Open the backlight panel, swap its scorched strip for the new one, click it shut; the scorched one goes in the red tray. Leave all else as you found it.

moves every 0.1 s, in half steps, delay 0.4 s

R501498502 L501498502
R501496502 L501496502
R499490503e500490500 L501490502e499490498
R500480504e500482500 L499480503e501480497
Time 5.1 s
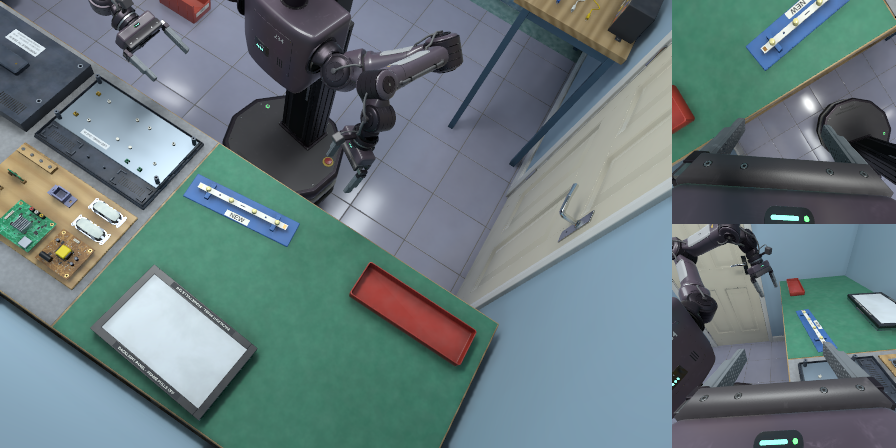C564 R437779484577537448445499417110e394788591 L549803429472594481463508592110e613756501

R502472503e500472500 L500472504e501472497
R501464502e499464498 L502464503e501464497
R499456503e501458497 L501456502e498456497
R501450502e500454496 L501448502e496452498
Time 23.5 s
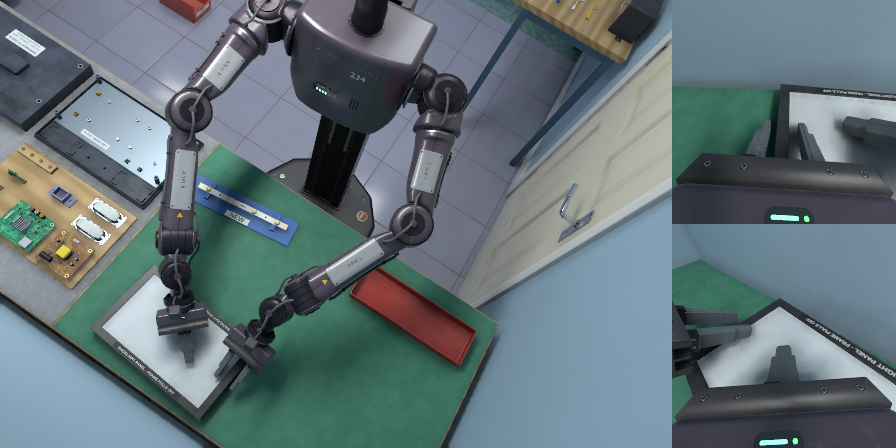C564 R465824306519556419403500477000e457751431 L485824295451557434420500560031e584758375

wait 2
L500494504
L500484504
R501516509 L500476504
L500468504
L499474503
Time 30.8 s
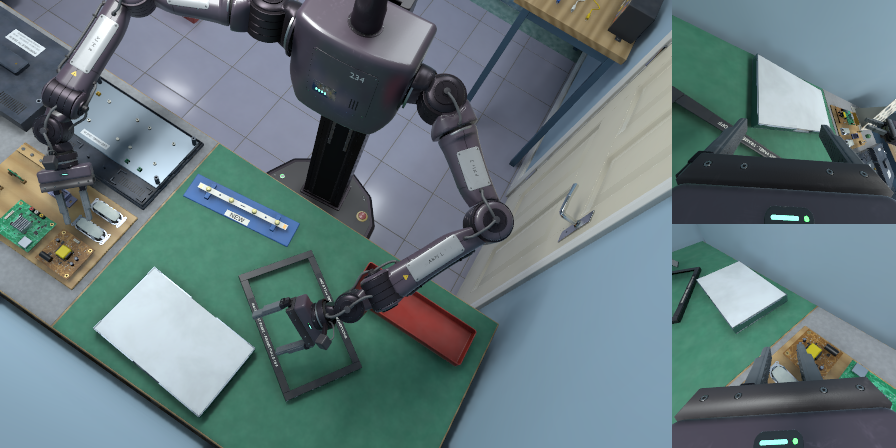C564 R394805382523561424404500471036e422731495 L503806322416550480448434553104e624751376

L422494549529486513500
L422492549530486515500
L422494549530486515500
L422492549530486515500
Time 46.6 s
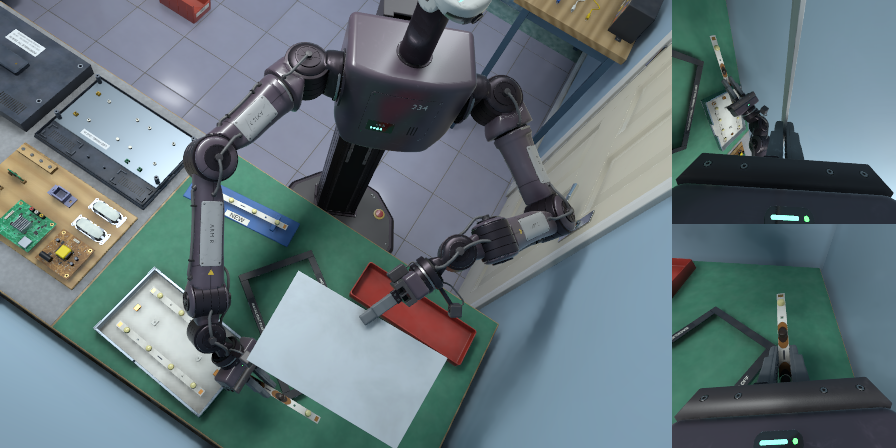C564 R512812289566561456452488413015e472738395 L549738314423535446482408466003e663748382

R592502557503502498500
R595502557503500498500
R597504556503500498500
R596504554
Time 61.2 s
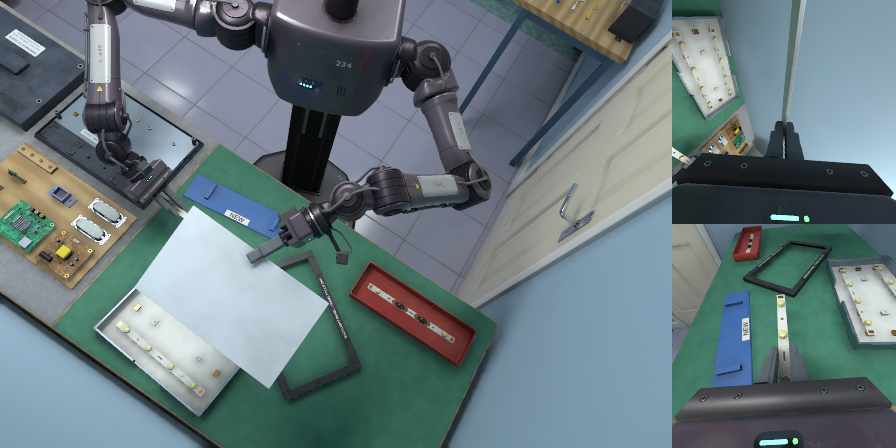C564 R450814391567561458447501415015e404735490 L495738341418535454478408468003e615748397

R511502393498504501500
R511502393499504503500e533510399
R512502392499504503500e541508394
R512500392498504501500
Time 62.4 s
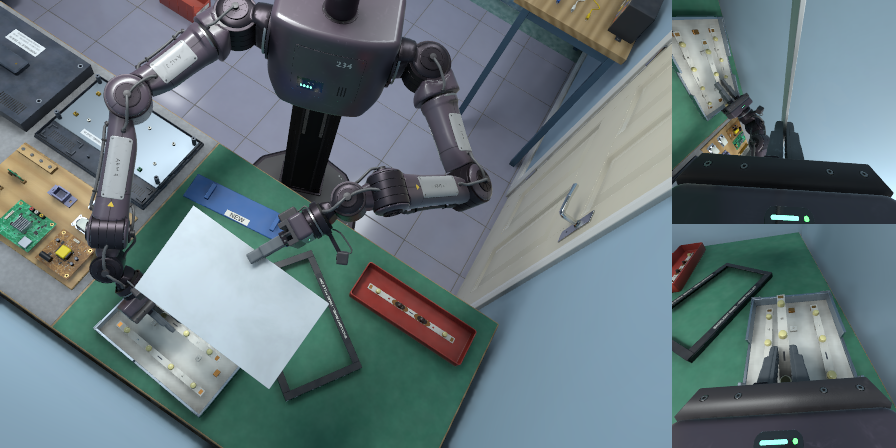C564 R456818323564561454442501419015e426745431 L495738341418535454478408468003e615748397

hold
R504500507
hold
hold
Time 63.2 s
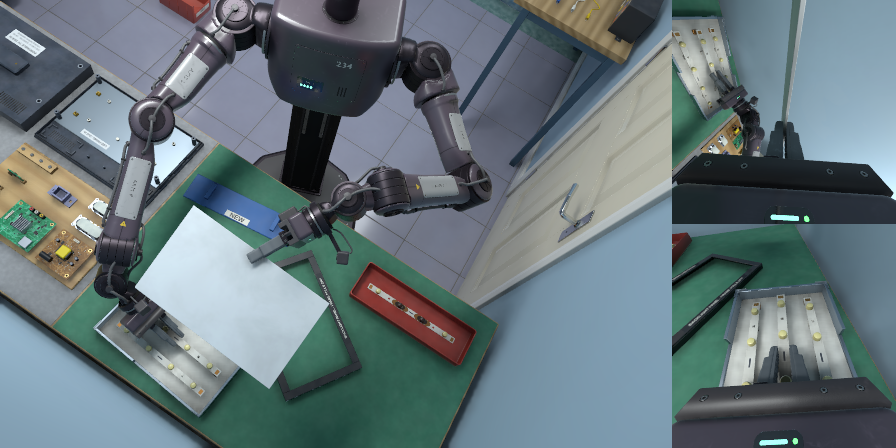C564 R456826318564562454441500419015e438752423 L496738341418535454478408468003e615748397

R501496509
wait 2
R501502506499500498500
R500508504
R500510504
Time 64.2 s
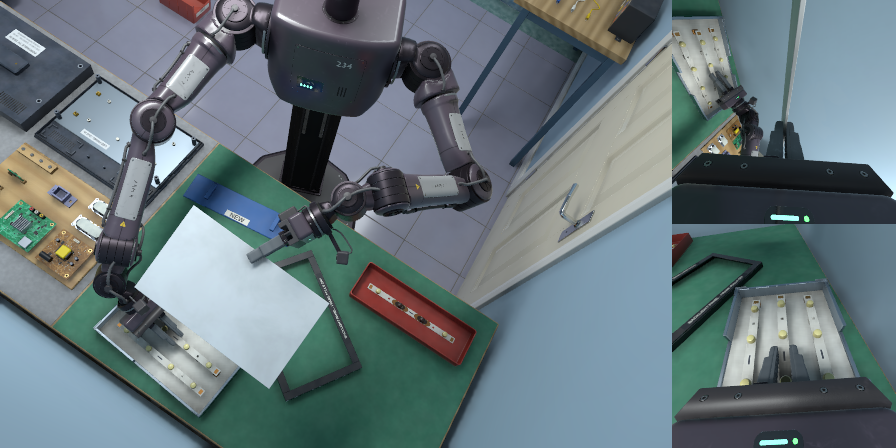C564 R456828319564561453441501419015e438753423 L495738341418535454478408469003e615748397

R502516508
hold
hold
hold
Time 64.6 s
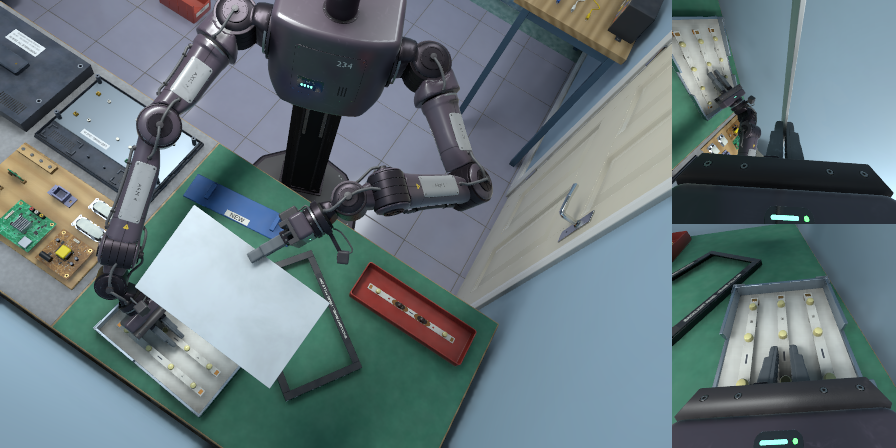C564 R456830318564560453441500419015e441755422 L496738341418535454478408469003e615748397

R501510509
R501504509
R501498509
R501494509
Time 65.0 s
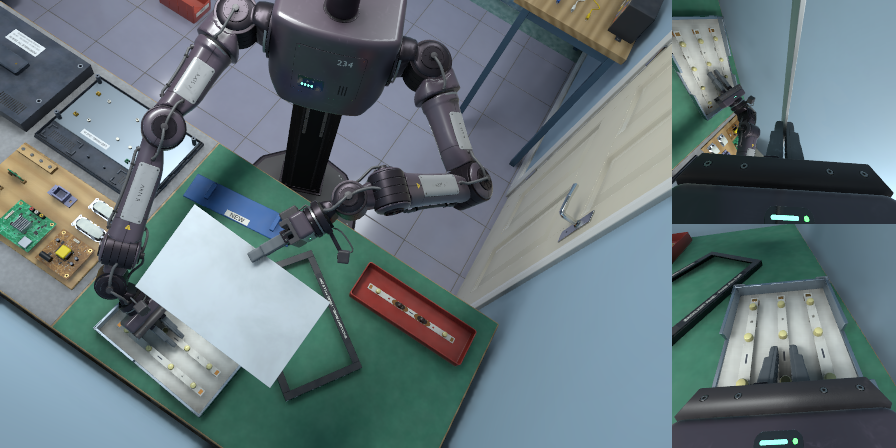C564 R456830318565560453441500419015e443756422 L496738342418535454478408469003e615748397

hold
hold
R502492508501500502521
hold
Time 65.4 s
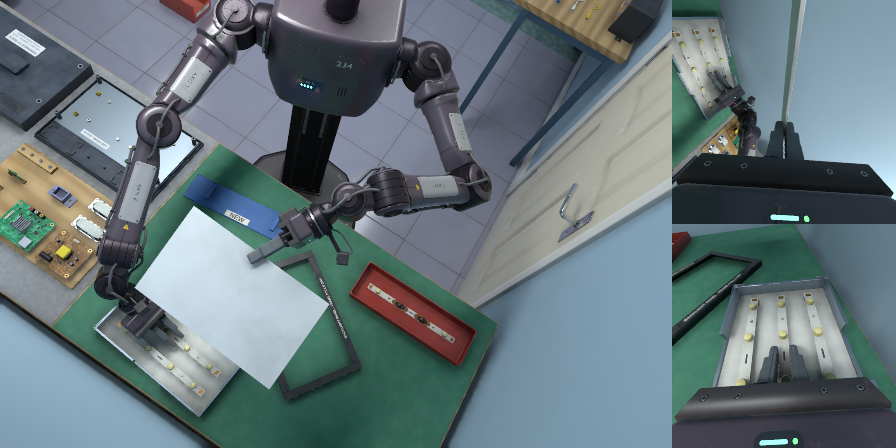C564 R456830318564560453441500419015e440755423 L496739341418535454478408468003e615748397

R501492506
hold
hold
hold
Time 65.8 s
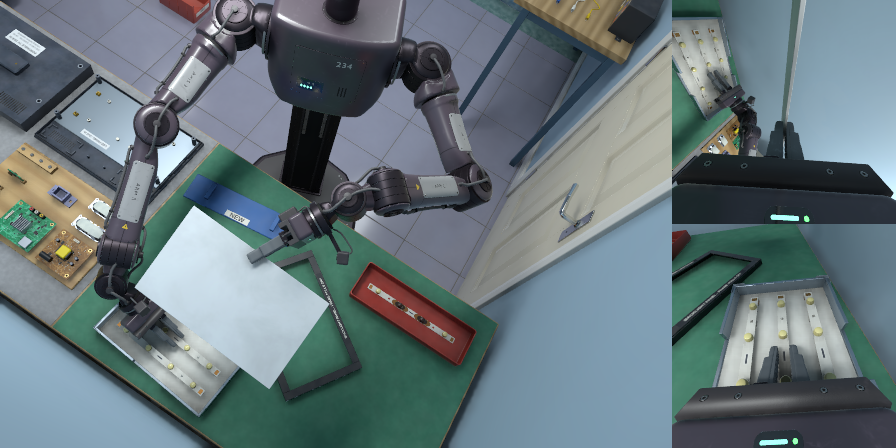C564 R456830319564561453441500419015e440754423 L496738341418535454478408468003e615748397

R504494507
R504478507
R501456506500502500464
R491434512
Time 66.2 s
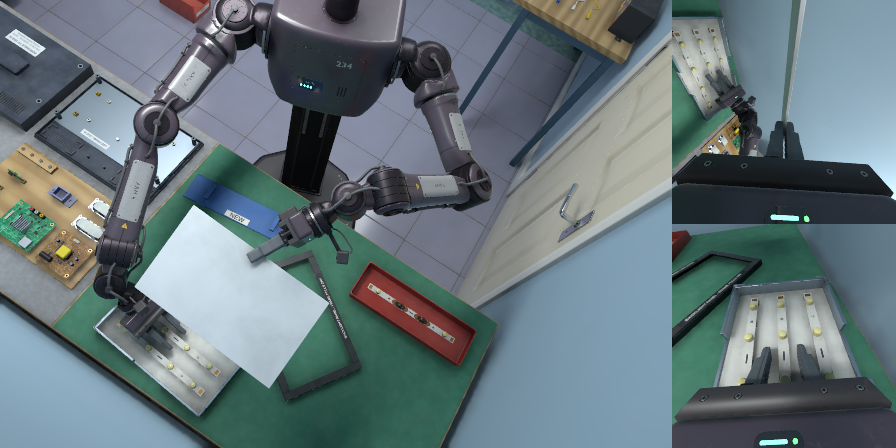C564 R455829319564561453441500419036e440754423 L496738341418535454478408469003e615748397

R478426522500504500500 L500500504
R455446538500512500500 L491516501
R436476553500520500500 L477536497
R424494560500520500500 L461560493498502501500
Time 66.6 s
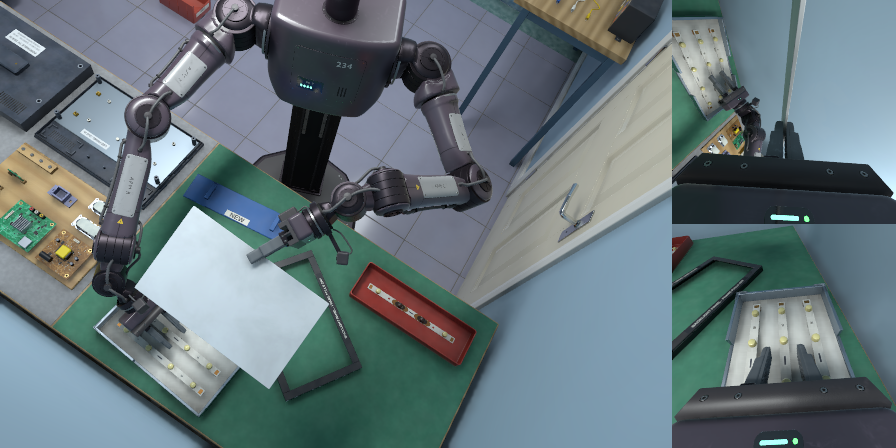C564 R455823319564561453440501420036e436751424 L496738341418535454478408468003e615748397

R420498562500518500500 L450578490
R420500562500518500500 L447588490
R422500561500518500500 L448588491
R425498561500518500500 L448590491500502500500
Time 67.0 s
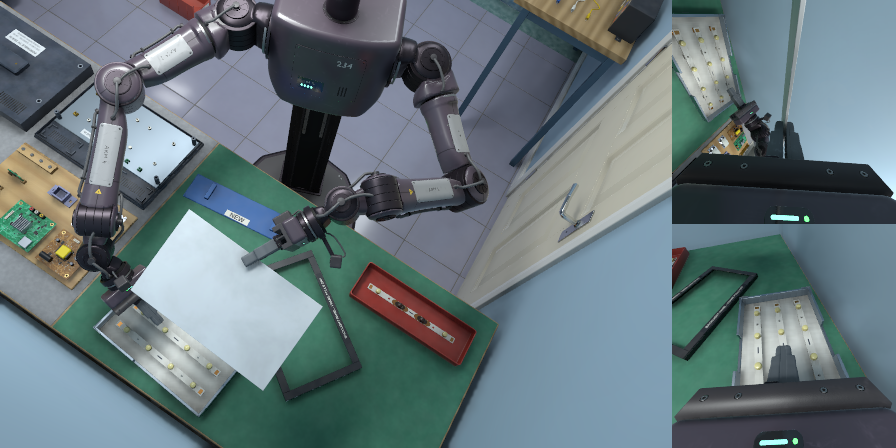C564 R444814328558561446432500427000e421743437 L492744341418535455478407469003e614750397

R429498557500518500500 L448588491
R443498546500514500500 L448588491498502501500
R461498533500508500500 L450588490
R481500519500504500500 L457584491
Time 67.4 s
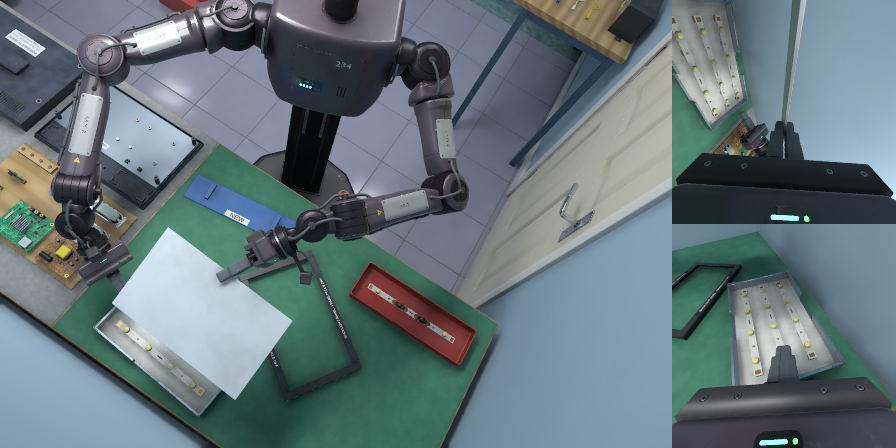C564 R426814341550561439422500437000e411742453 L479764338417535456478408469003e606758398

L466578495499502503500
L477574497
L489568497
L497560502
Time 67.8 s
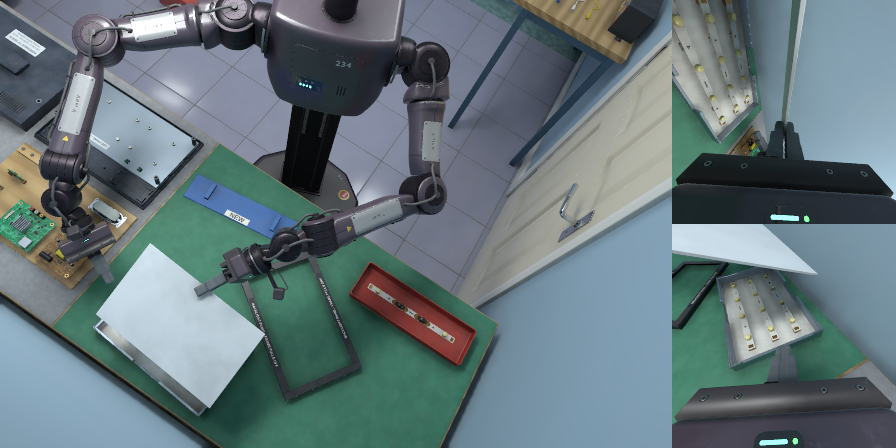C564 R414814349544561434417500444000e407741464 L467784335417535457477408469003e595766399

L500548504
L502530503
L504514502
hold
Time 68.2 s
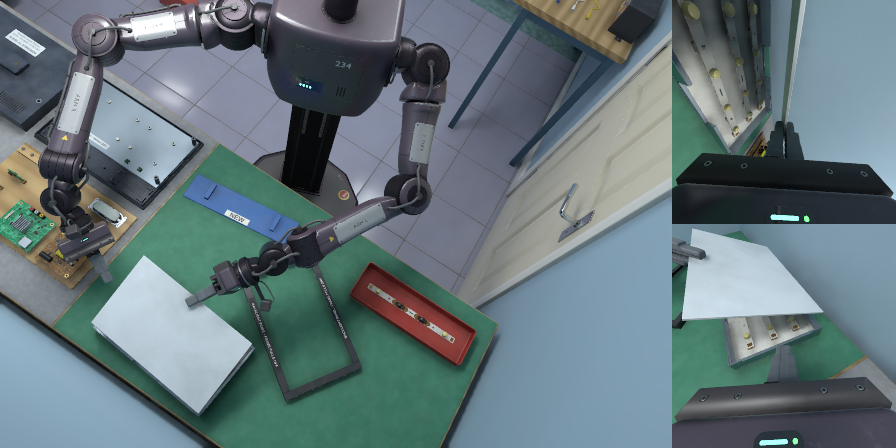C564 R414815349544561434417500445000e406741465 L462801334416534458477408469003e587771402

hold
hold
hold
hold
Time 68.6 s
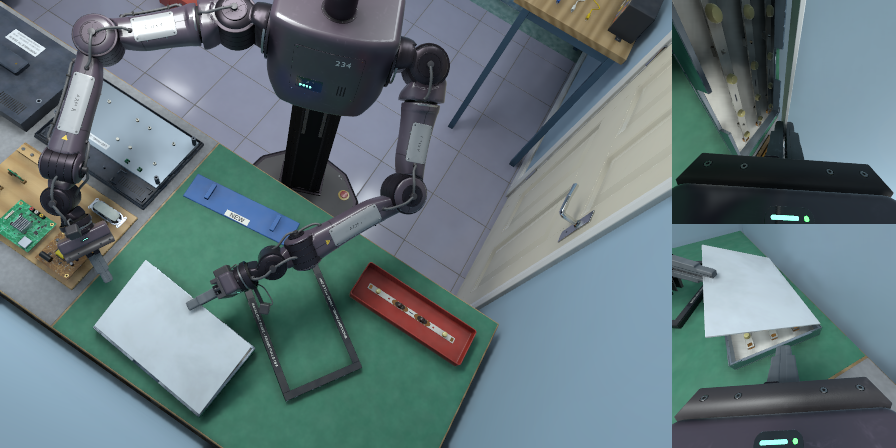C564 R414815350544561434417500445000e406741465 L462807334416534458478408469003e586773403

R503498498
hold
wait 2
L499502498
R502496503 L496508498497500499500
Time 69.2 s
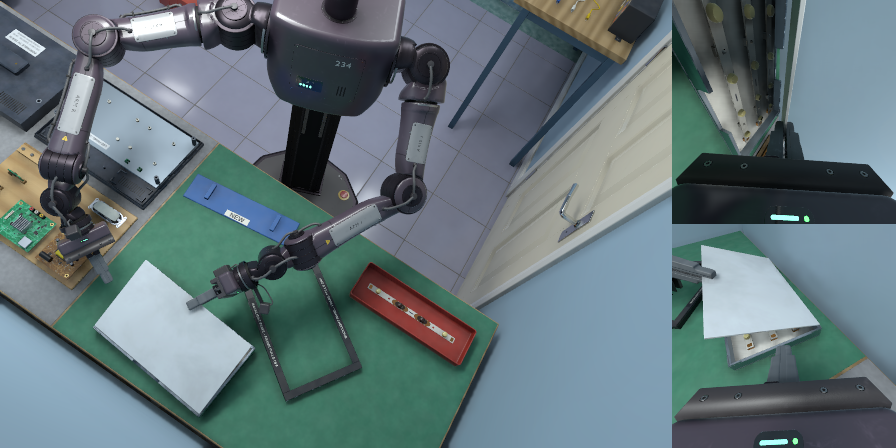C564 R414815349544561434417500445000e407741465 L462807334416534458477408469003e586773403

L499510498
L503510501500498500540
L504506502500498500540
L503500501500500500540
L503498501500500500540
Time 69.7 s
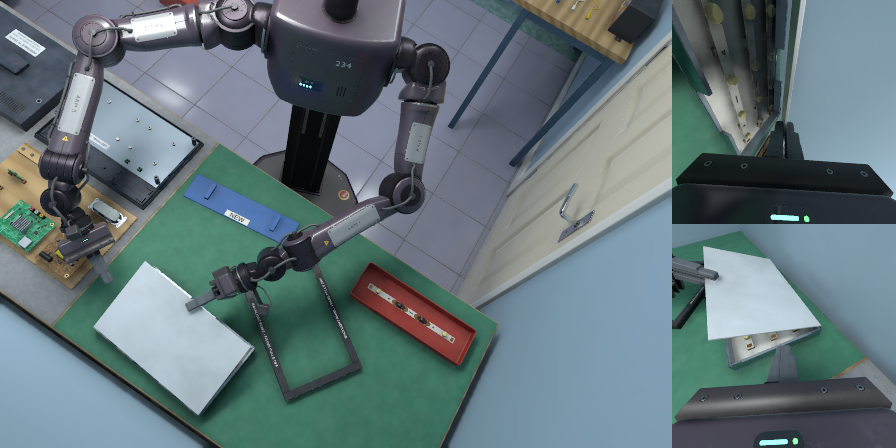C564 R414815349544561434417500445000e407741465 L461809334416535458477407470003e584773403

L501498502500500500540
L502498503500500500540
L502496503498500501540
L504496502498500501540
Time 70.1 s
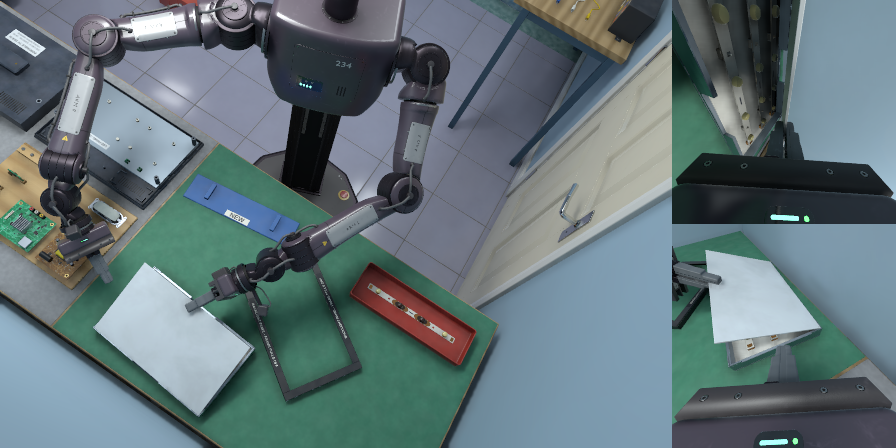C564 R414814349544561434417500445000e407741465 L461810334416535458477408469008e584774404

L504498502500500500540
L504496502500500500540
L502496503500500500538
hold
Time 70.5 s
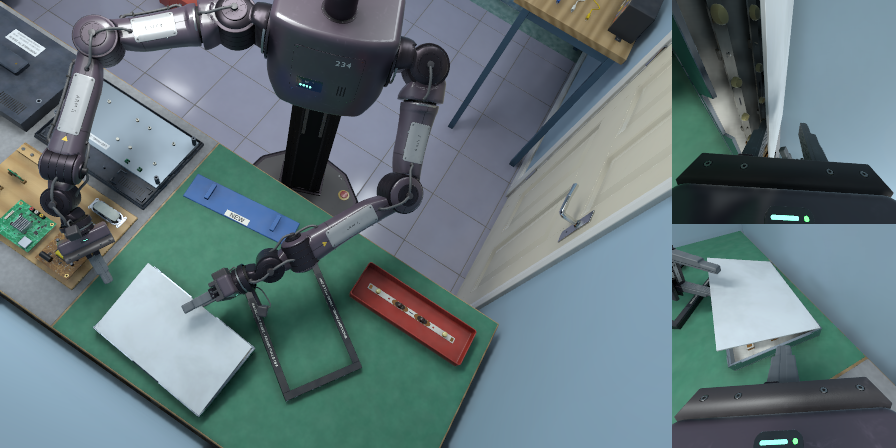C564 R414815349544561434417500445000e407741465 L461810334416535457477408470044e584774404

hold
hold
L503500501
L502512499
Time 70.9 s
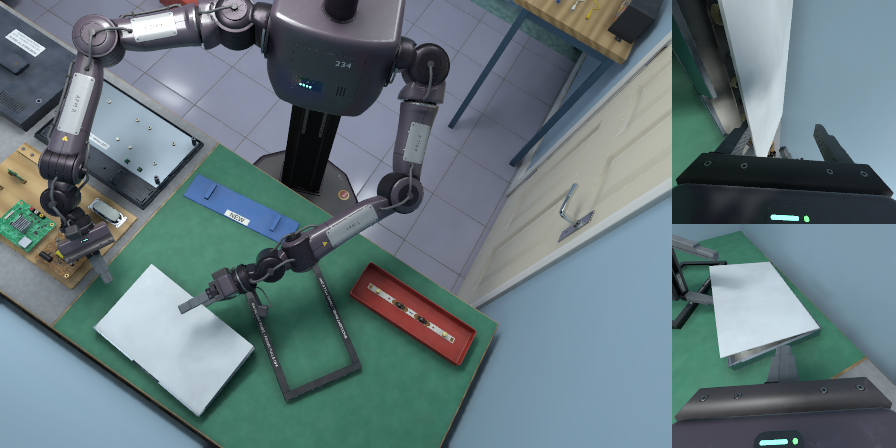C564 R414815349544561434417500445000e407741465 L461810334416535457477408469095e584774404

L498524497
L498526497
L501522497
L500516500
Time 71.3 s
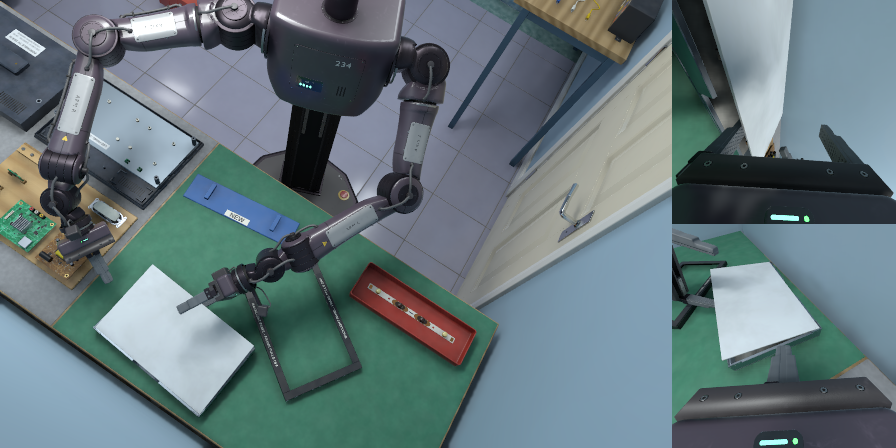C564 R414815349544561434417500445000e407741465 L461810334417535458477408469104e583774404

L504508502
L521496511
L537486520e544502495
L544482523
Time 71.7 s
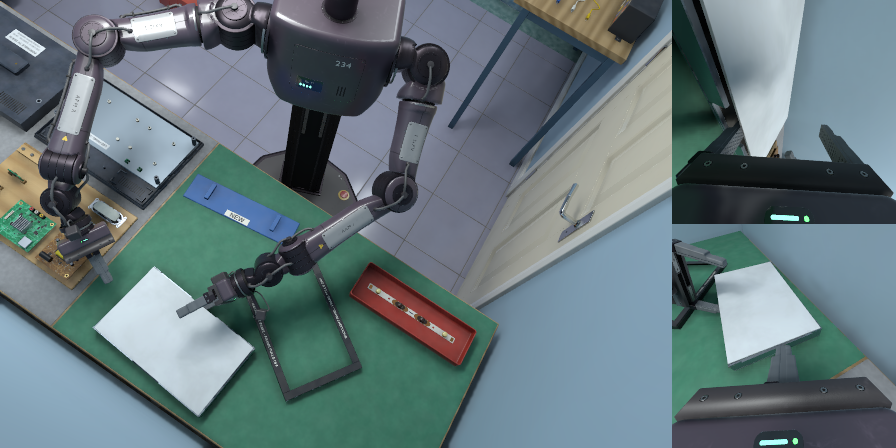C564 R414815349544561434417500445000e407741465 L461816333417535458477408469104e580775405

L540482520
L524490513
hold
hold
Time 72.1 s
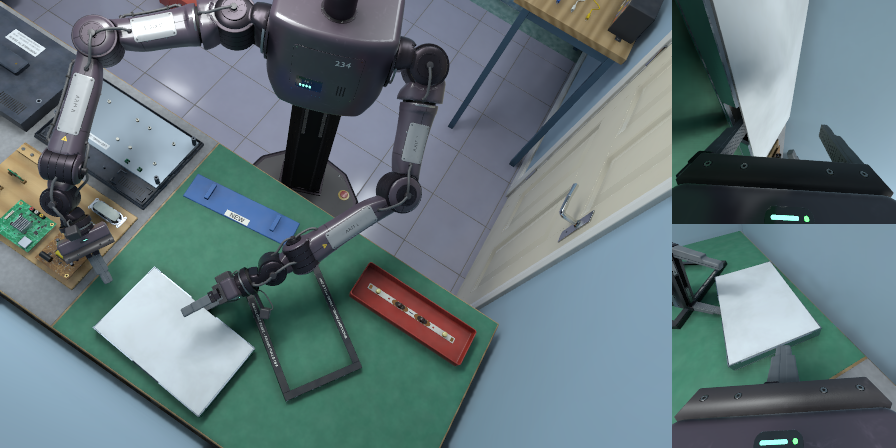C564 R414815349544561434417500445000e407741465 L464816334417535457477408469104e585776405

hold
L504496502
hold
R510494497 L504486502
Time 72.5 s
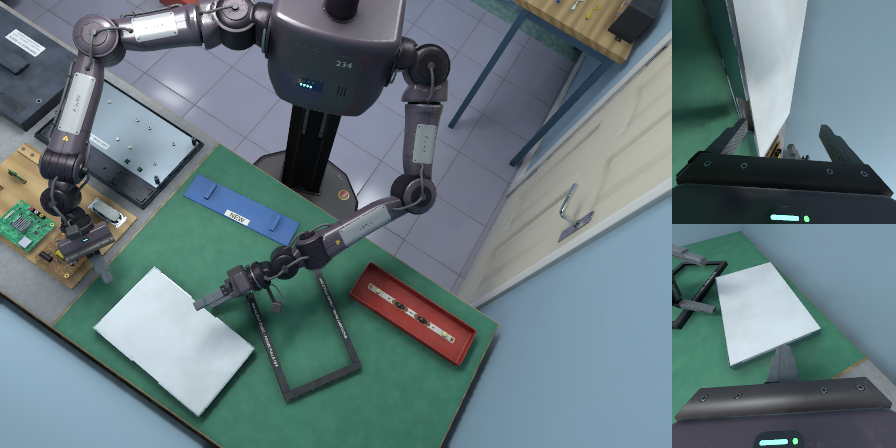C564 R414814349544561434417500445000e407741465 L469814337417535457477408469104e592776405

R520490486 L501464502
R536486471 L504458500492502495460
R551480457 L513472499482508485460
R561476447500502500500 L528486497478514478460
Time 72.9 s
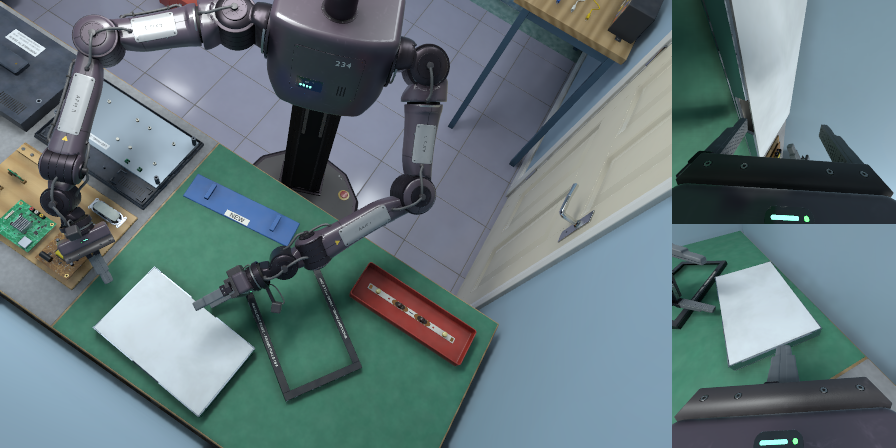C564 R414815349544561434417500445000e407741465 L469814337417535457477408469104e593776405

R565472442 L548490494475514478500
R565474445 L568494489475514478460
R564474447 L587496485475516478460
R555476455 L597496483475516478471
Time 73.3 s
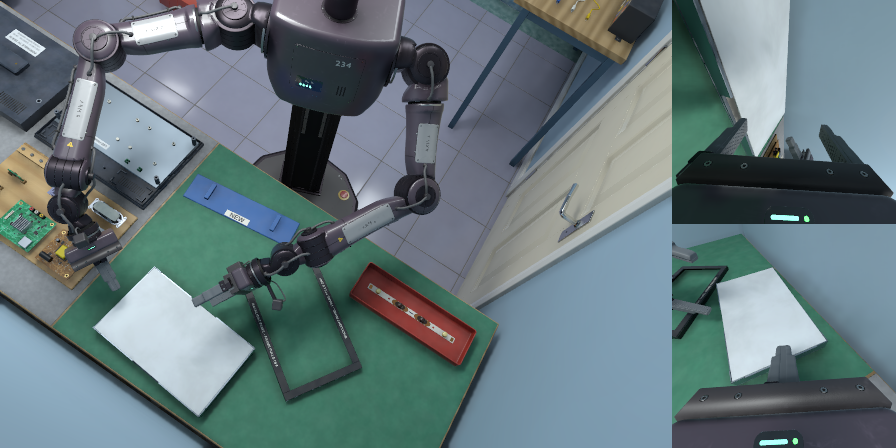C564 R421812343544561434417500445000e408741460 L470807337417537457471407476104e595773403

R540482466 L599496482473514479500
R525488480 L599496482472514477500
L597496483474516476500e555460506
L599494482475516478500e551458507
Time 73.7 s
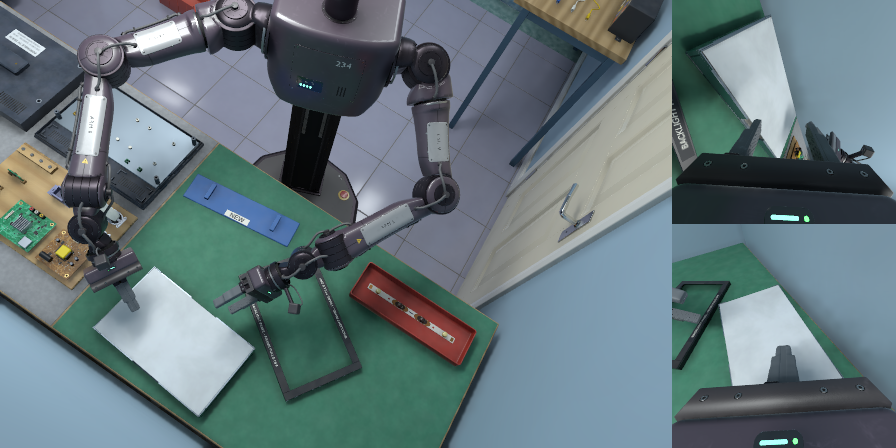C564 R435807330544561434416501445000e412741450 L484806334420543459454411498064e606766401

L601496481475514478500
L601496481474514476500
L601496481474514476500
L598496481473514479500
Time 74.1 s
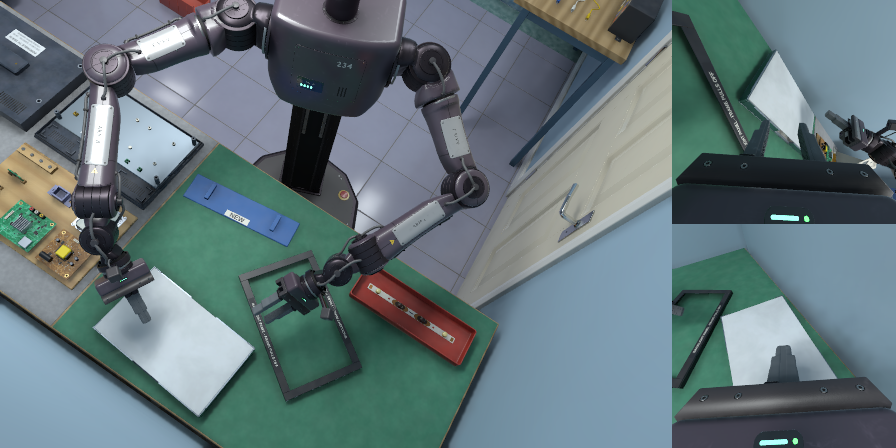C564 R441805324543561434416501445000e415741446 L506806329423548458440422521040e620758402

L598498481473516479500
L600496480475516478500
L600496480474514476500
L598494481474514476500
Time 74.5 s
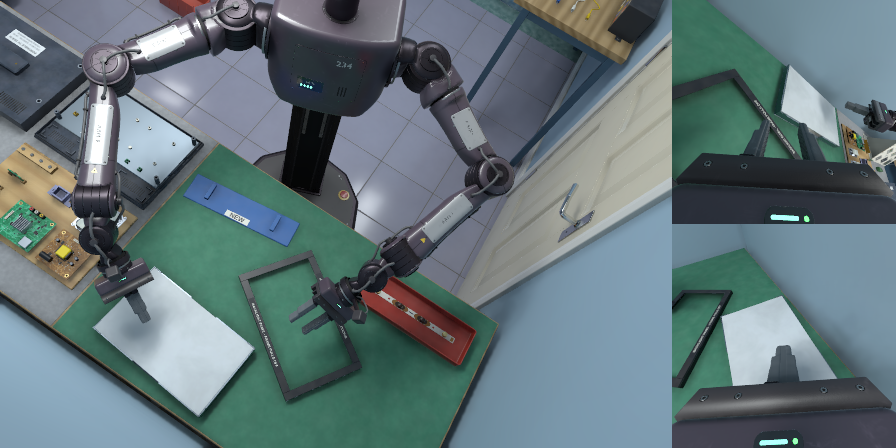C564 R441805325543561434416500445000e415741446 L530805324428553456431443544040e635749408

L598494481474514476500
L598494481473514479500
L596496482475514478500
L584496485477512481500
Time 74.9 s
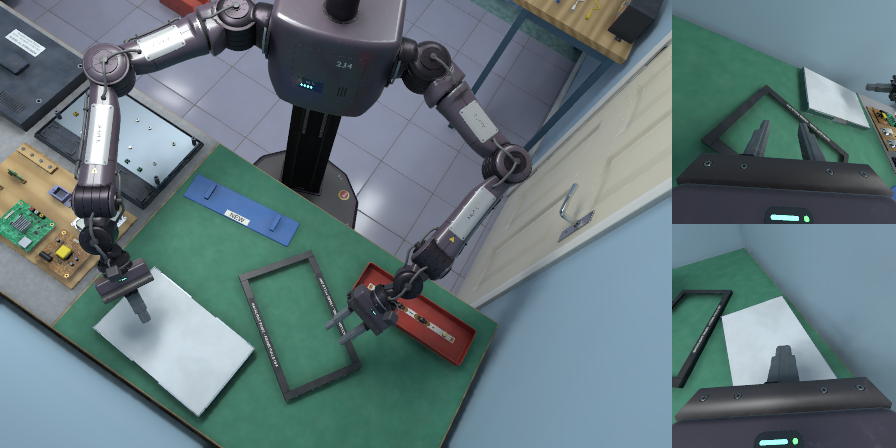C564 R441805325543561434416500445000e415741446 L550805320431556454429463560040e641745412

R501498502 L566496489482510485500e508488505
L540496492489506490500
L515496498
hold
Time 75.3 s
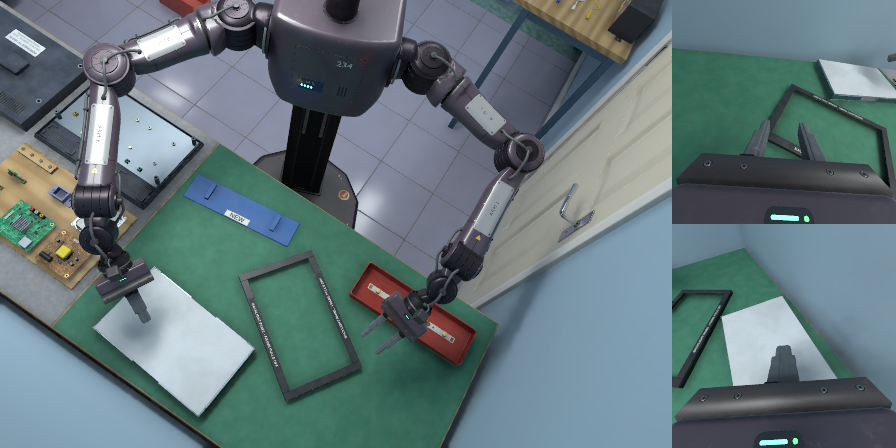C564 R441805325543561434416500445000e415741446 L571804315436558449432488572040e647742418

hold
L499498503
hold
hold
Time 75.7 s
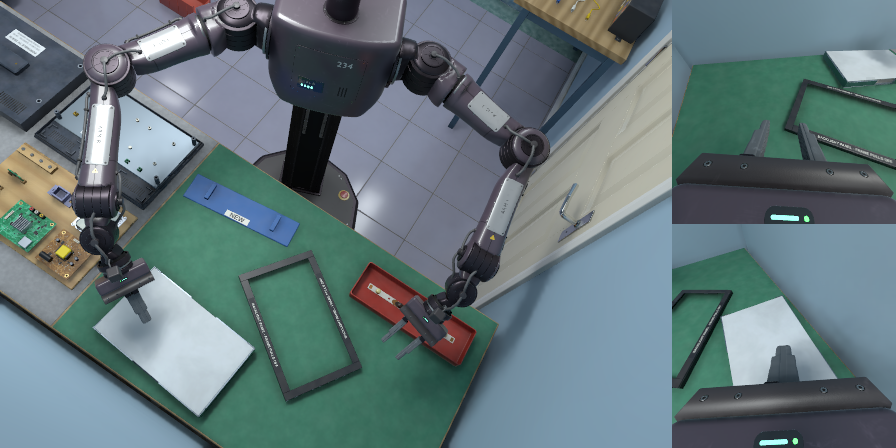C564 R441805324543561434416500445000e415741446 L581803313438558447435500576040e649740420

R499500503 L498500501
R498500504
hold
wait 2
B501502495
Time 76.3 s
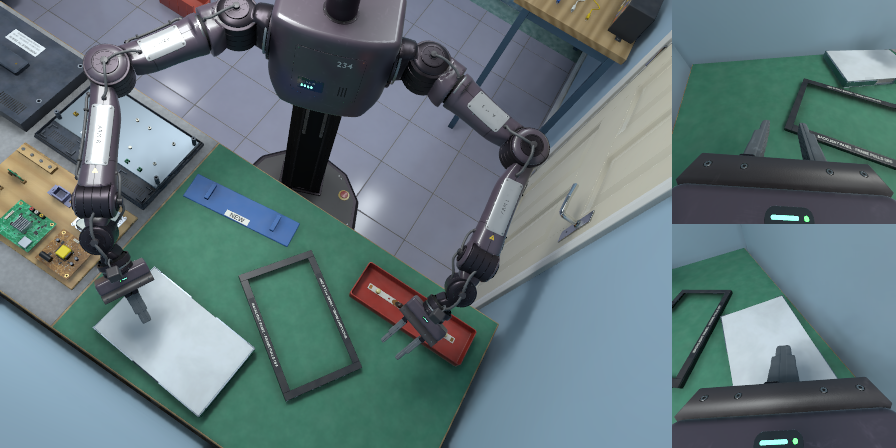C564 R441805325543561434416500445000e415741446 L581804313438558447435500576040e649740420

B502508483
B504516465
R503498501 L501500502 B506522450
B508526441
B509528439
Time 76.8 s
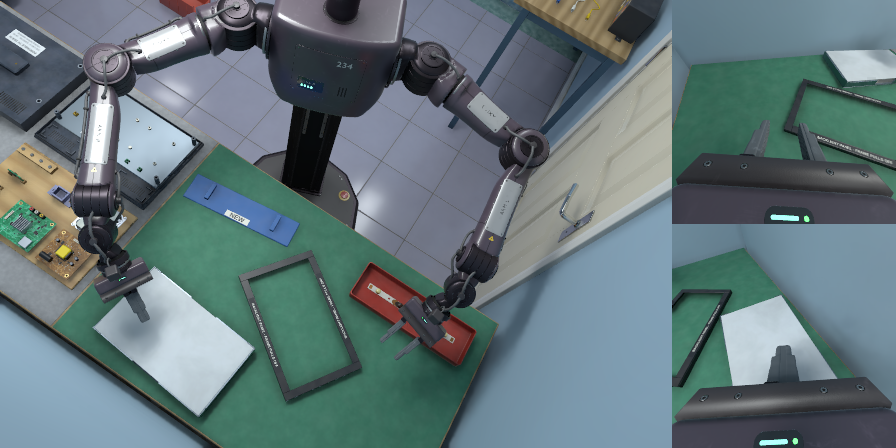C564 R439805325543561434416500446000e415741446 L579803312437558448436500577040e649740419

B508526442
B506521452
B504515466
B502507484
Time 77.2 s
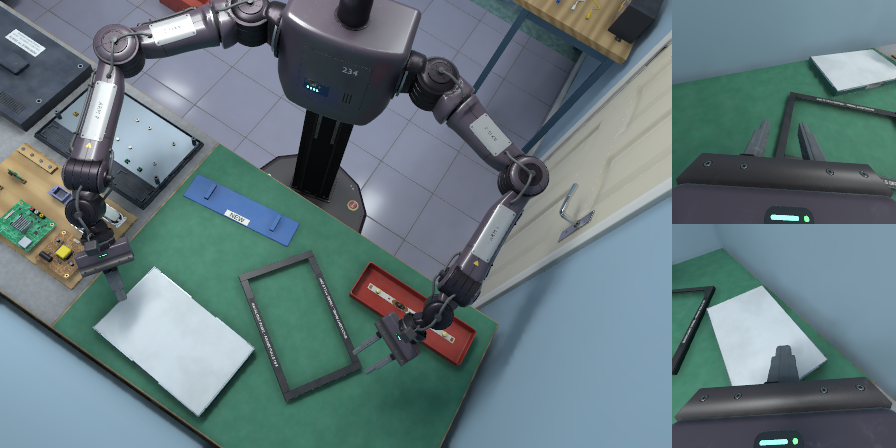C564 R424805338532561428408500460000e418741459 L560804304430558458449500586040e645740400

hold
hold
hold
hold
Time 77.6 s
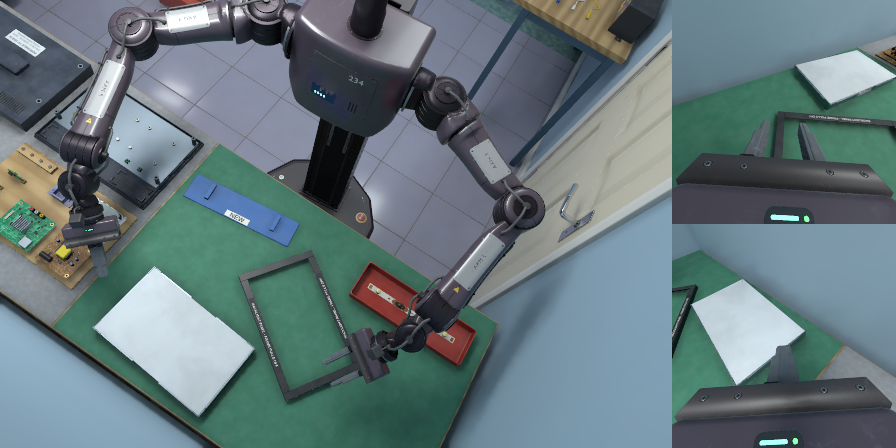C564 R413805350522561424404500472000e423741473 L543804298425558468460500592040e640740381

hold
hold
hold
hold
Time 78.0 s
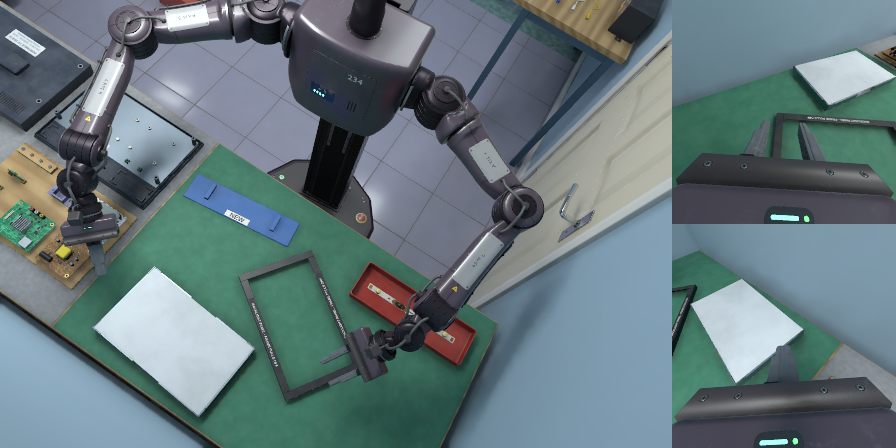C564 R412805350522561424404500472000e423741474 L543803298425558468460500592040e639740380

hold
R504516500 L505514501
R506536499 L509532499
R507544496 L509550499
R507538496500498500500 L504554500
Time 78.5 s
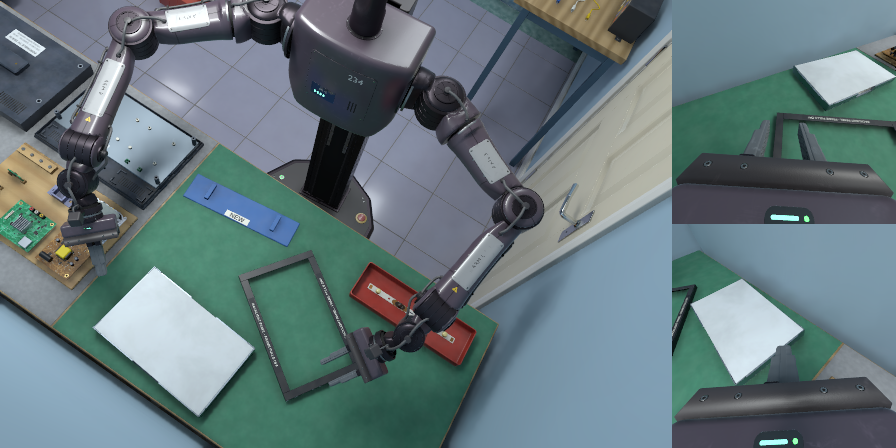C564 R412805350522561424404500472000e423741473 L543804298425558468460500592040e639740380

R504522500 L504546502
L502532503
L502520503500498500500
L501510502
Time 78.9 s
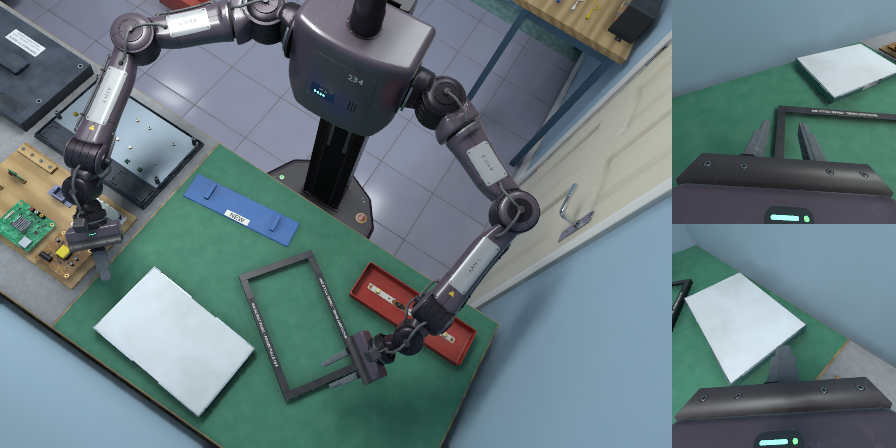C564 R413812349522561424404500472000e424744471 L544812298425558468460500592040e638742380

R501498502 L501504502
hold
hold
hold
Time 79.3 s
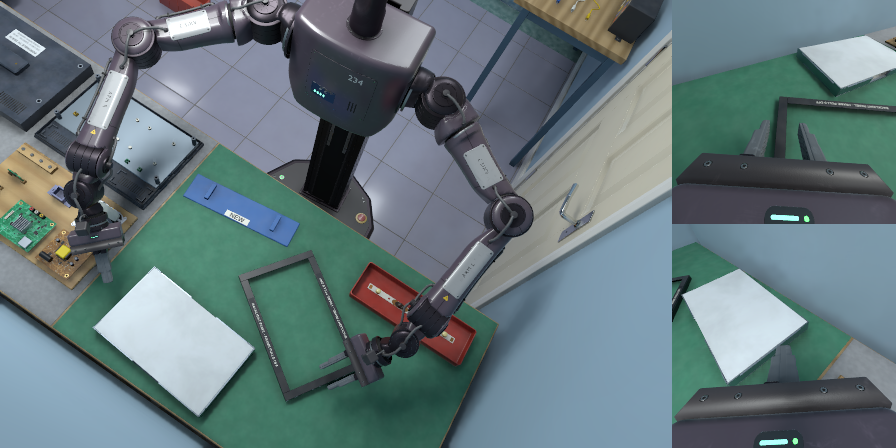C564 R414814349523561424404500471000e425745470 L544819298425558468460500592040e636745379

L501512502
L500526500
L497532499
L498532501
L501526502
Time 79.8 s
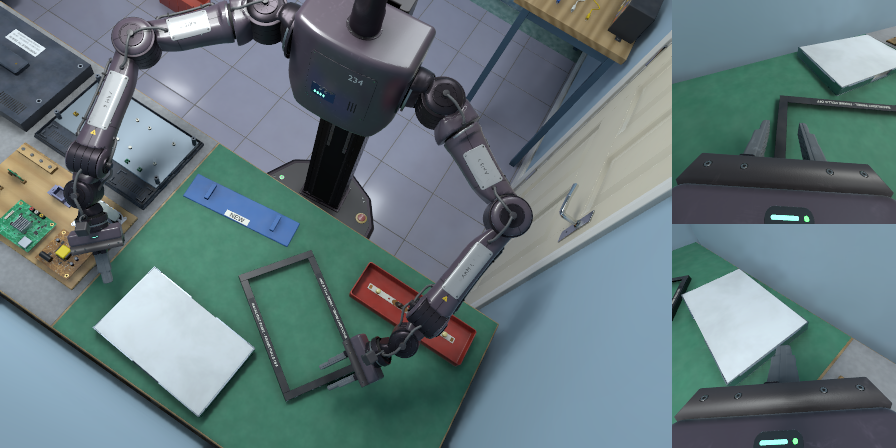C564 R414814349523561425404501471000e425745470 L544819298425558468460500592040e636746379

L502514503
L502506503
hold
L499498503
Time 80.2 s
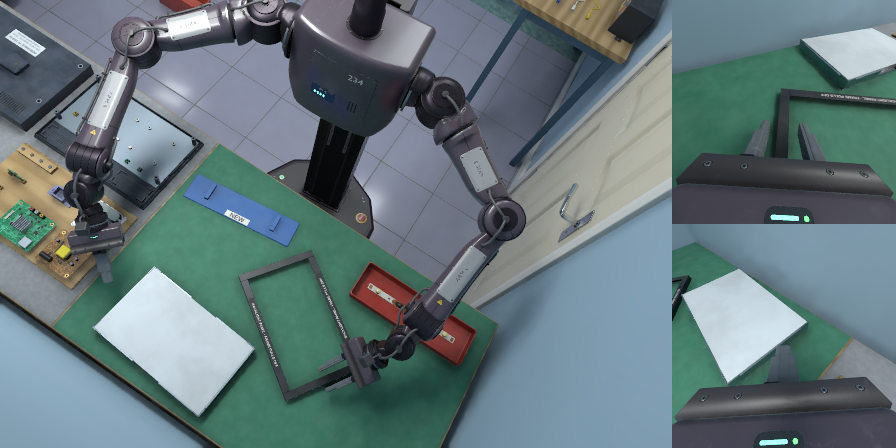C564 R414814349523561425404501471000e425745470 L544826297425558468460499592040e633749378

L499496503500500500460
hold
L501498502
hold
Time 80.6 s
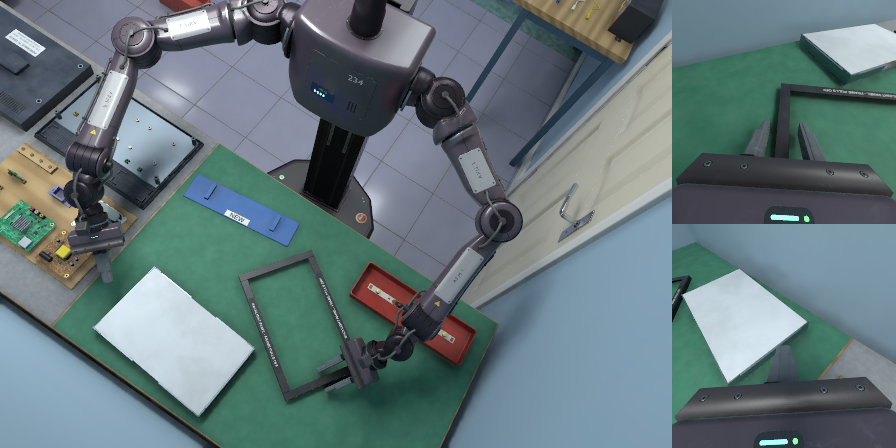C564 R414814349523561424404500471000e425745470 L544829297425558468460500592040e633750378

hold
hold
hold
hold
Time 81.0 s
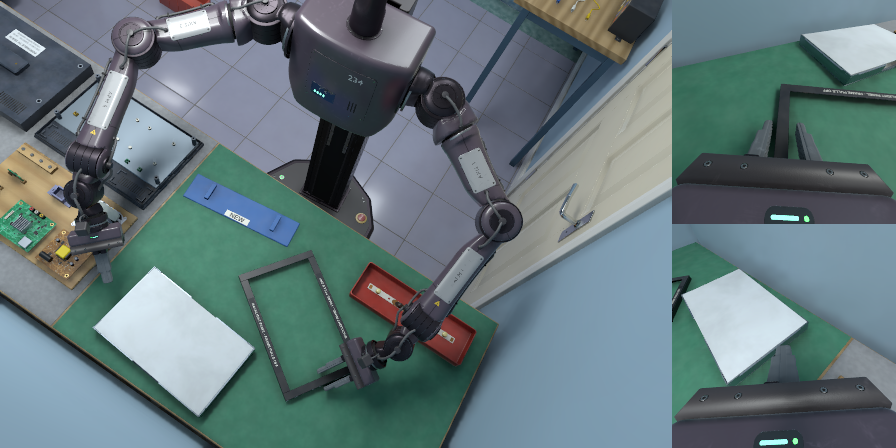C564 R414814349523561424404501471000e425745470 L544828297425558468460499592026e633750378

L501478502
L499458503
L489436502
L473428502500498500500
L446448500500488500500
L422478498500476500500
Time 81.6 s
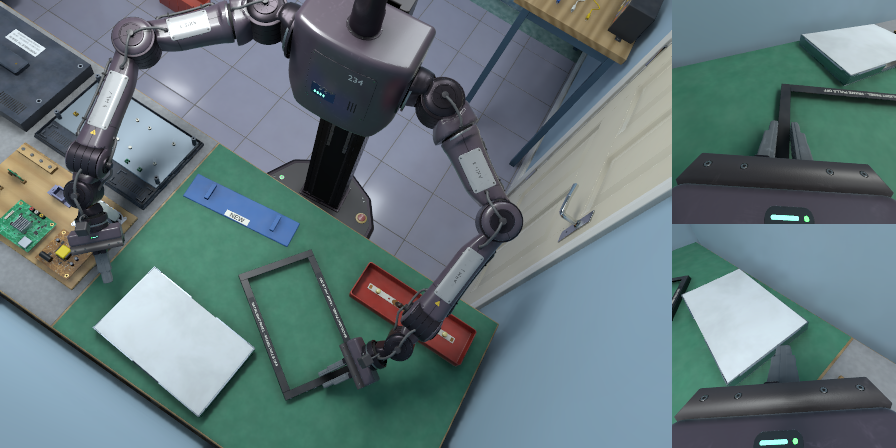C564 R414814349523561425404501471000e425745470 L544826297426558467460500592018e634748378

L407494497500472500500
L402498496501474502500e429512471
L400500500501476502500
L401498499500476500500
